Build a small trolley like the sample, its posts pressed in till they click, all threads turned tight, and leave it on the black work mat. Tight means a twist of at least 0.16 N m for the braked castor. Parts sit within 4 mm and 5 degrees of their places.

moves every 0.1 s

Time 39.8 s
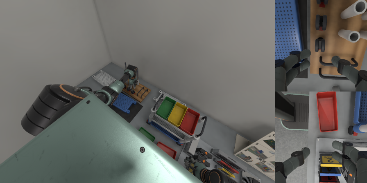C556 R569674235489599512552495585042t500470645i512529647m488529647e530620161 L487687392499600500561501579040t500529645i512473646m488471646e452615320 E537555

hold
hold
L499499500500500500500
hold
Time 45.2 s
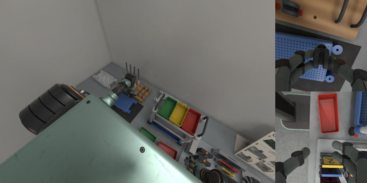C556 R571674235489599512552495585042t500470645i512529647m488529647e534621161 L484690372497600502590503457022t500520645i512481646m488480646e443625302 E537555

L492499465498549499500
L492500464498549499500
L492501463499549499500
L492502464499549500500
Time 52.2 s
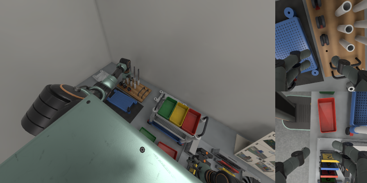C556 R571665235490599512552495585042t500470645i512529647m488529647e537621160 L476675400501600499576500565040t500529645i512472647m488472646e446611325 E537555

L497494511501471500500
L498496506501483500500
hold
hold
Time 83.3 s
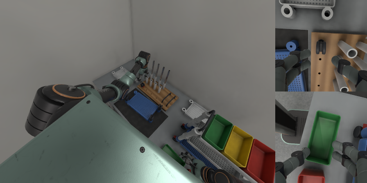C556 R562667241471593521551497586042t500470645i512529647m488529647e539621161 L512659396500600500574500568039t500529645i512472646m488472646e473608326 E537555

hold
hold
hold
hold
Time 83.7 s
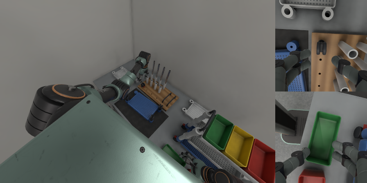C556 R562667241471593521551497586042t500470645i512529647m488529647e539622161 L512660396500600500574500568039t500529645i512472646m488472646e473607327 E537555

hold
R498499499
hold
hold
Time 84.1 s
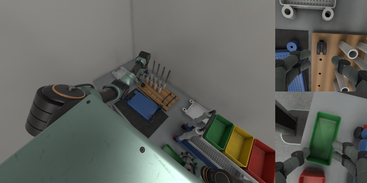C556 R562667241471593521551497586042t500470645i512529647m488529647e539621161 L512660396500600500574500568039t500529645i512472646m488472646e474607327 E537555

L501505499
L501513498
L501519497
L500519497
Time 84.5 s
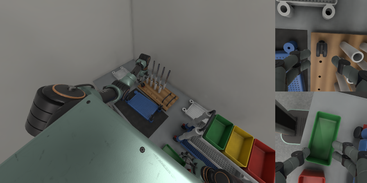C556 R562667241471593521551497586042t500470645i512529647m488529647e539622161 L513665396500600500574500568039t500529645i512472646m488472646e474608326 E537555

L500513498
L500506498
hold
hold
L500500499
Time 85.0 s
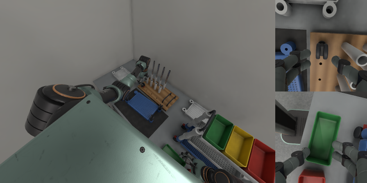C556 R562667241471593521551497586042t500470645i512529647m488529647e539621161 L513668395500600500574500568039t500529645i512472646m488472646e474608325 E537555

L500508499
L500516499499501500500
L499520499
L499518500
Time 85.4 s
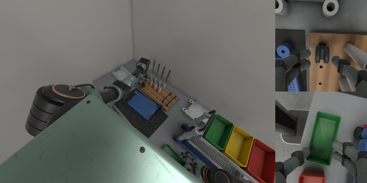C556 R562667241471593521551497586042t500470645i512529647m488529647e539621161 L513674395500600499574501567039t500529645i512472646m488472646e475608326 E537555

L500511500
L500503499
hold
Lt500497500i500503500m500504500
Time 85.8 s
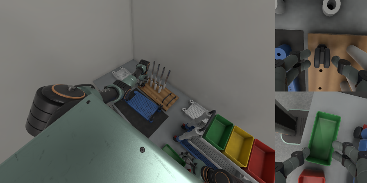C556 R562667241471593521551497586042t500470645i512529647m488529647e539621161 L513677395500600499574501567039t500529645i512472646m488472646e476607326 E537555

Lt500496500i500504500
Lm500504500
Lt500496500i500504500m500504500
Lt500496500i500504500m500504500
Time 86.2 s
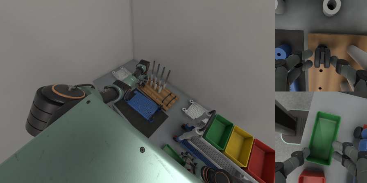C556 R562667241471593521551497586042t500470645i512529647m488529647e539621161 L513677395500600499574500567031t500525645i512476646m488477646e476607326 E537555

Li500504500m500504500
Lt500496500i500504500m500504500
Lt500501500i500504500m500504500
Lt500499500i500500501m500501500
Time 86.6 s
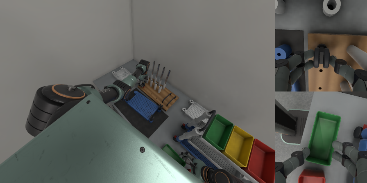C556 R562667241471593521551497586042t500470645i512529647m488529647e539621161 L513677395500600499574500567026t500522645i512480646m488480647e476607326 E537555

Lt500491497i500506498m500506498
Lt500481493i500511496m500512496
Lt500476490i500517493m500517493
hold
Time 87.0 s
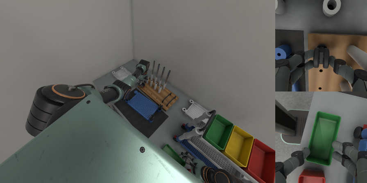C556 R562667241471593521551497586042t500470645i512529647m488529647e539621161 L513677395500600499574500567023t500521645i512481646m488481646e476607326 E537555

Li500518493m500518493
hold
hold
L500488499501501500500
L499479499500505500500
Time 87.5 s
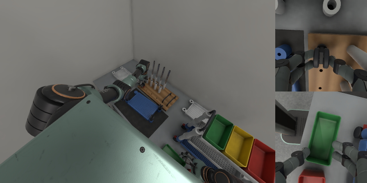C556 R562667241471593521551497586042t500470645i512529647m488529647e539621161 L513676395500600500575500567022t500520645i512481646m488481646e475608326 E537555

L496476498500519500500
L494480495499533500500
L492484493499543500500
L491487493499547500500
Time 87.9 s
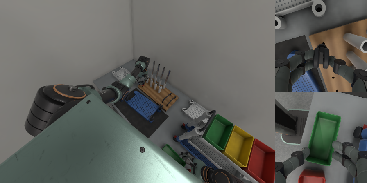C556 R562667241471593521551497586042t500470645i512529647m488529647e539621161 L512668394500600499592501540022t500520645i512481646m488481646e472609325 E537555

L490490492499548500500
L490492491499548500500
L490493490499548500500
L489494490499549500500
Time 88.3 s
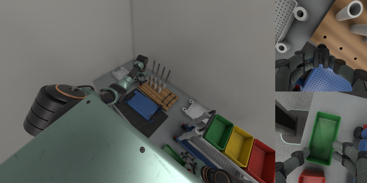C556 R562667241471593521551497586042t500470645i512529647m488529647e539621161 L507664391499600498594501465022t500520645i512481646m488481646e468612323 E537555

L488495489500550499500
L488496489500549499500
L488497488500549500500
L488497488500549500500
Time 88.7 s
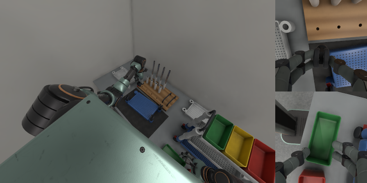C556 R562667241471593521551497586042t500470645i512529647m488529647e539622161 L503663386499600499550500413022t500520645i512481646m488481646e462616320 E537555

L488498488500548500500
L488499488500549499500
L489502488499549499500
L489504489500549500500
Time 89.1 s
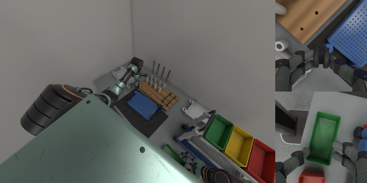C556 R562667241471593521551497586042t500470645i512529647m488529647e539622161 L498663382499600500484500401022t500520645i512481646m488481646e455618316 E537555

L491507491500546500500
L493510492500540500500
L496514495500527500500
L498515497500514499500
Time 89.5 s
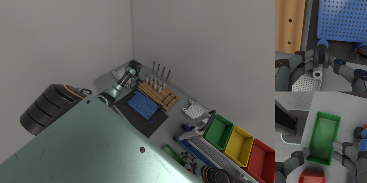C556 R562667241471593521551497586042t500470645i512529647m488529647e539622161 L495667379500600501435500424022t500520645i512481646m488481646e452620313 E537555

L499511498500506499500
hold
hold
hold
L499500499501499500500
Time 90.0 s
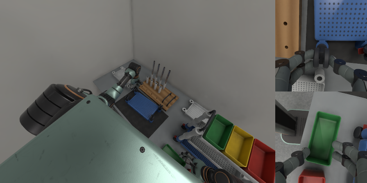C556 R562667241471593521551497586042t500470645i512529647m488529647e539622161 L495670379500600501431501428022t500520645i512481646m488481646e451621312 E537555

L498502499502500499500
L498504498502500499500
L498504498
L499504499
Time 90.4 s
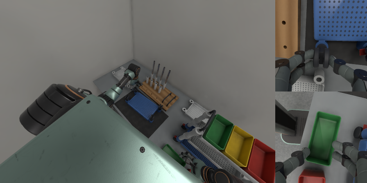C556 R562667241471593521551497586042t500470645i512529647m488529647e539622161 L494672379501600503431503428022t500520645i512481646m488481646e450621311 E537555

L500505500
L500504500
hold
L500499499
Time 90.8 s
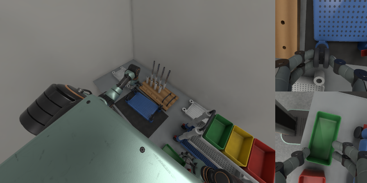C556 R562667242471593521551497586042t500470645i512529647m488529647e539622162 L494673379501600503431503428022t500520645i512481646m488481646e450622311 E537555

hold
hold
hold
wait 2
L501499501500523500500
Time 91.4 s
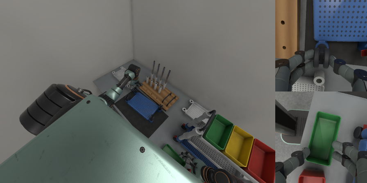C556 R562667241471593521551497586042t500470645i512529647m488529647e539622161 L494673379501600503431503428022t500520645i512481646m488481646e450622311 E537555

L503499502500546500500
L504499502500559500500
L504499501500558500500
L505499500500559499500
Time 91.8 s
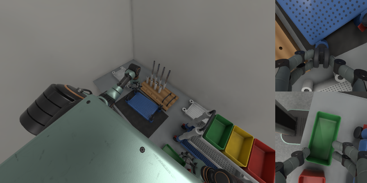C556 R562667241471593521551497586042t500470645i512529647m488529647e539622161 L496673380502600501400503491022t500520645i512481646m488481646e452621312 E537555

L505499499501558499500
L503499499501542500500
L501499499500520500500
L500499499500505500500
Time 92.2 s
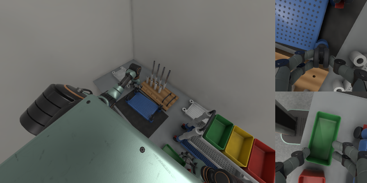C556 R562667241471593521551497586042t500470645i512529647m488529647e539622161 L497673379503600499412503548022t500520645i512481646m488481646e453621313 E537555

hold
Lt500480492i500516494m500516494
Lt500491497i500507498m500507498
L500498500t500501500i500499500m500499500
L500491500t500502500i500498500m500498500
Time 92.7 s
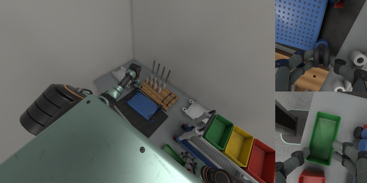C556 R562667241471593521551497586042t500470645i512529647m488529647e539622161 L497673379503600499412503548025t500522645i512480646m488480646e453621313 E537555

L500481499t500503500i500497500m500497500
L507473499500489500500t500503500i500497500m500497500
L516472497498475500500t500507500i500493500m500493500
L526475496497462500500t500506500
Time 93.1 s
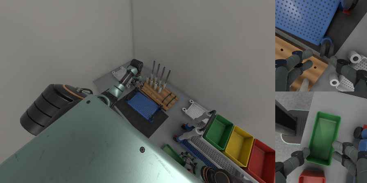C556 R562667241471593521551497586042t500470645i512529647m488529647e540622161 L502663379504600499404504527035t500527645i512475646m488475646e455620314 E537555

L532481495497456500500i500495500m500495500
L534489496497453499500
L532496497497452499500
L528502499497452500500m500499500
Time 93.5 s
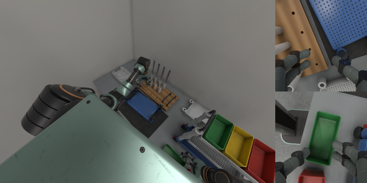C556 R562667241471593521551497586042t500470645i512529647m488529647e539622161 L515660378505600497408504462041t500530645i512471646m488472646e466618315 E537555

L525505500497453501500
L522504501498455501500
L519502500499459502500
L515501499499467502500
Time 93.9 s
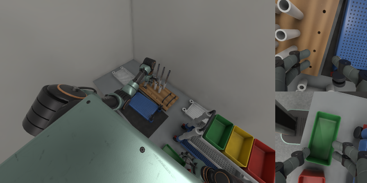C556 R562667241471593521551497586042t500470645i512529647m488529647e539622161 L524662378504600497447500415042t500530645i512471646m488471646e475616315 E537555

L512500499499475501500
L507499499500485501500
hold
L500499499500499500500
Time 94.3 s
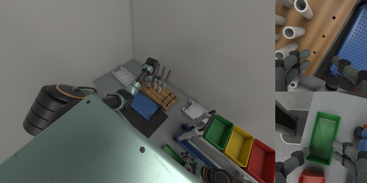C556 R562667241471593521551497586042t500470645i512529647m488529647e539622161 L526662378504600498463499407042t500530645i512471646m488471646e479615315 E537555

hold
hold
B498503499
B494511498
B488523496
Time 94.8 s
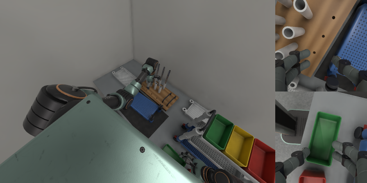C556 R562667241470593521551497586042t500470645i512529647m488529647e538621161 L526662378503600497463499407042t500530645i512471646m488471646e477615315 E537555

B483535494
B478544491
B475551490
B471557489
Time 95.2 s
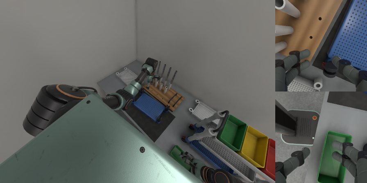C556 R562667241471593521552497586042t500470645i512529647m488529647e539621161 L526662378504600497463499407042t500530645i512471646m488471646e478615315 E537555

B469561488
B469561488
B469561488
B470559489
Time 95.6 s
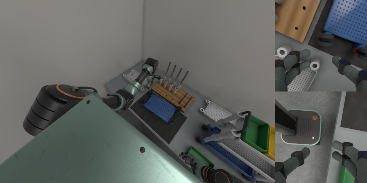C556 R562667241471593521551497586042t500470645i512529647m488529647e539621161 L526662378504600497463499407042t500530645i512471646m488471646e479615315 E537555

B473554490
B476549491
B480540492
B485529494
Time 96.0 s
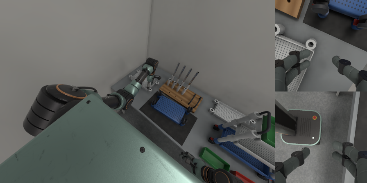C556 R563667241471594521551497586042t500470645i512529647m488529647e541622161 L527662378504600497463499407042t500530645i512471646m488471646e480615315 E537555

B490518496
B495508498
hold
hold
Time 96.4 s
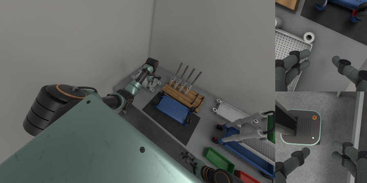C556 R563667241471593521552497586042t500470645i512529647m488529647e540622161 L527662378504600497463499407042t500530645i512471646m488471646e480615315 E537555

hold
hold
hold
hold
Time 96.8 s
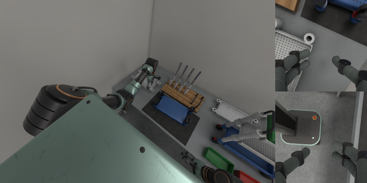C556 R562667241471593521551497586042t500470645i512529647m488529647e539621161 L526662378504600497463499407042t500530645i512471646m488471646e479615315 E537555

hold
hold
R508500507501496498500i500499500 L508498498500491500500
R517501515501492496500t500505499i500495499m500496499 L516497497499480501500t500495499i500504499m500504499
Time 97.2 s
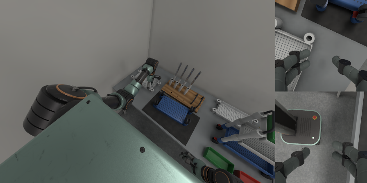C556 R563667242471594521550496587041t500470645i512529647m488529647e540622162 L527662378504600498467499406042t500530645i512471646m488471646e480615315 E537555

R527503524502487493500t500501500i500499500m500499500 L526495495499468502500t500499500i500501500m500501500
R534504530502484492500t500507499i500494499m500494499 L533494495499459502500t500493499i500506499m500506499
R539502535502481491500t500499500i500501500m500501500 L537493492499454502500t500501501i500499501m500499501
R541501537502480490500 L538492490499451502500
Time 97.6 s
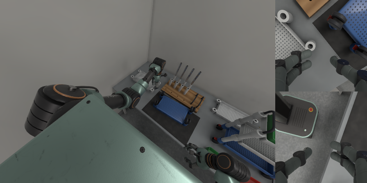C556 R574668252476595518533491594034t500474645i512525646m488525646e547629179 L538660376503600497511497401034t500526645i512475646m488474646e490610315 E537555

R541499538503479490500t500497501 L538494487500449502500
R540497538503479490500 L535499485500449501500i500499500m500499500
R539494539502479491500 L530507485501452501500t500501500
R538492540502479491500 L523515488502458502500
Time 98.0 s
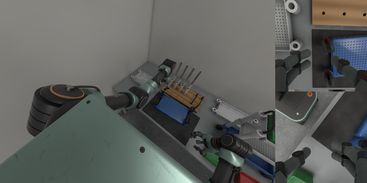C556 R591668268484597515503485599038t500471645i512527646m488527646e557632199 L553659371502600498572497431038t500528646i512473647m488472647e499605312 E537555

R537490541503477492500 L514520492502472502500
R535487542503476493500 L506520496501485501500
R530486544502475494500 L500512499
R525485548502474494500 L499504499
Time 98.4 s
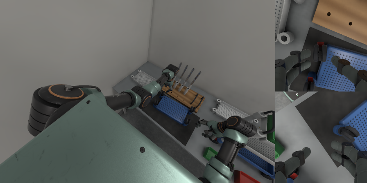C556 R608664287489598514465483592039t500471646i512527646m488527646e567628218 L558668368499600500592501460039t500528646i512473647m488473647e502602312 E537555

R517486552501473495500
R510488553499473495500
R505492556498472494500
R501497555497472493500
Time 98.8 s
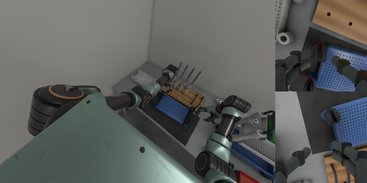C556 R613660306490599509435487575039t500471646i512527646m488527646e573616240 L558668368500600500592501460039t500528646i512473647m488473647e502603311 E537555

R498505548496474493500
R497511540496476493500
R497516528497481494500
R498518515498489496500
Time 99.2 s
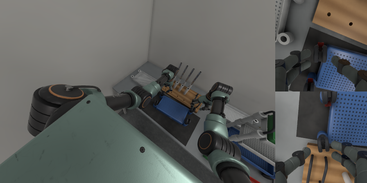C556 R613663326498600501411498545039t500471646i512527646m488528646e575602256 L558668368500600500592500460039t500528646i512473647m488473647e502603311 E537555

R499516504499496498500
R499508500
hold
hold
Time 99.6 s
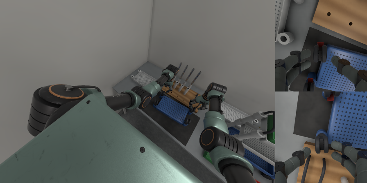C556 R613668328500600500409500542039t500471646i512527646m488528646e575599258 L558668368500600500592500460039t500528646i512473647m488473647e502603311 E537555

hold
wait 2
L498498500
hold
hold
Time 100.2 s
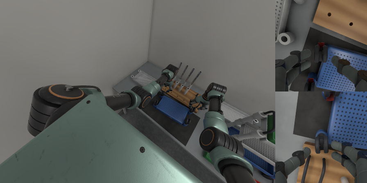C556 R613668328500600500409500542039t500471646i512527646m488528646e575600258 L558668368500600500592500460039t500528646i512473647m488472647e502603311 E537555

hold
R499507499500499500500t500505500i500496500m500496500 L500507499500499500500t500495500i500505500m500505500
R498515499 L500515499
R498515499t500505500i500496500 L499515499t500495500i500505500m500505500
